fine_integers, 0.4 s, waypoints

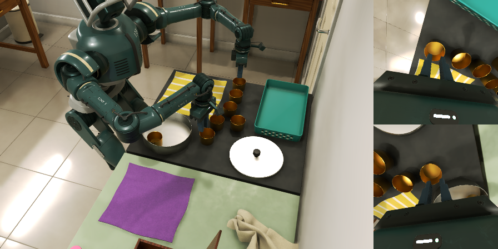R 485 -58 85, 1 0 -100, -11 -99 0, 20. L 481 316 91, 0 0 -100, 36 -93 0, 19. Base. Camera 917 -928 1057, -36 61 -70, 88 48 -2
48464,-5778,8463,31345,-1717,218,1983,48104,31573,9089,-30842,-5787,5,1939,0,0,0

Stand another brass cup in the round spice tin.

48803,-5624,8364,31366,-1709,329,1983,48100,31552,9061,-30848,-5788,11,1939,-4,6,1
